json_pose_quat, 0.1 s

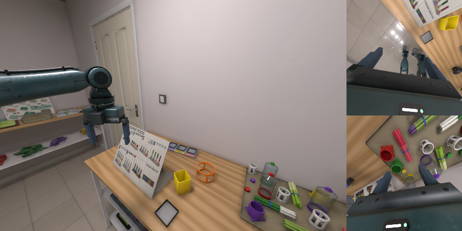R 376 -644 184, 9 -14 -99, 82 57 -1, 74. L 473 236 385, 0 0 -100, 0 -100 0, 110. Base. Head 2 19. Camera 123 3 597, 95 3 -32, 3 -100 0
{"right": {"position": [0.376, -0.644, 0.184], "rotation": [0.070, 0.460, 0.884, -0.042], "gripper": 0.074}, "left": {"position": [0.473, 0.236, 0.385], "rotation": [0.000, 1.000, 0.000, 0.000], "gripper": 0.110}, "base": [0.000, 0.000, 0.000], "head": [0.032, 0.325]}

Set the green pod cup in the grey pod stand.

{"right": {"position": [0.375, -0.690, 0.145], "rotation": [0.078, 0.495, 0.864, -0.049]}}
